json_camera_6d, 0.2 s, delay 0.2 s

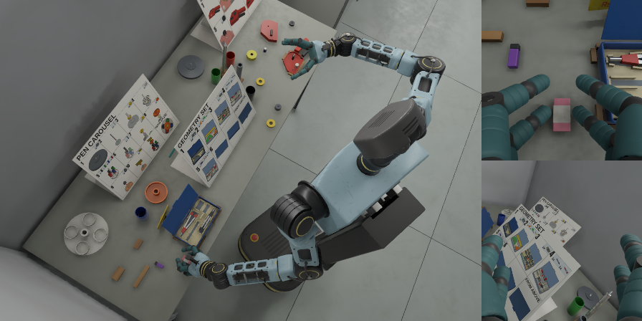R 185 -373 1403, -95 28 -11, -27 -96 -11, 112, tips 19 -66 131, 19 66 131, -19 66 131, -19 -66 131. L -218 375 1469, -68 -10 73, 49 -80 35, 24, tips 19 21 130, 19 -19 130, -19 -19 130, -19 19 130. Base. Camera 1560, 9 -34 -93
{"right": {"position": [0.185, -0.373, 1.403], "rotation": [0.139, 0.079, -0.987, -0.270, -0.956, -0.115], "gripper": 0.112, "thumb": [0.019, -0.066, 0.131], "index": [0.019, 0.066, 0.131], "middle": [-0.019, 0.066, 0.131], "ring": [-0.019, -0.066, 0.131]}, "left": {"position": [-0.218, 0.375, 1.469], "rotation": [-0.547, -0.591, -0.593, 0.490, -0.801, 0.346], "gripper": 0.024, "thumb": [0.019, 0.021, 0.130], "index": [0.019, -0.019, 0.130], "middle": [-0.019, -0.019, 0.130], "ring": [-0.019, 0.019, 0.130]}, "base": [0.000, 0.000, 0.000]}

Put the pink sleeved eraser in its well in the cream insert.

{"right": {"position": [0.185, -0.373, 1.403], "rotation": [0.140, 0.079, -0.987, -0.270, -0.956, -0.114], "gripper": 0.112, "thumb": [0.019, -0.066, 0.131], "index": [0.019, 0.066, 0.131], "middle": [-0.019, 0.066, 0.131], "ring": [-0.019, -0.066, 0.131]}, "left": {"position": [-0.218, 0.379, 1.478], "rotation": [-0.549, -0.591, -0.591, 0.488, -0.801, 0.348], "gripper": 0.030, "thumb": [0.019, 0.023, 0.131], "index": [0.019, -0.023, 0.131], "middle": [-0.019, -0.023, 0.131], "ring": [-0.019, 0.024, 0.131]}, "base": [0.000, 0.000, 0.000]}
